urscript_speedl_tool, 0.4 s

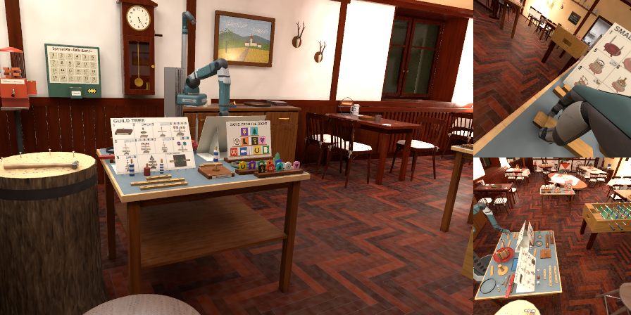R 26 526 2496, 12 99 9, 59 0 -81, 12, tips 15 27 125, 15 66 126, 6 44 74. Base. Camera 1311, 1 25 97, 100 -5 0

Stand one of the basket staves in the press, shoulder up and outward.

speedl(in_tool([-0.004, -0.002, -0.037, 0.00, 0.00, 0.00]), a=5)
rq_move(230)
set_thumb([0.000, 0.000, 0.000])
set_index([0.000, -0.002, -0.001])
set_middle([0.001, 0.000, -0.006])
set_base([0.000, 0.000, 0.000])
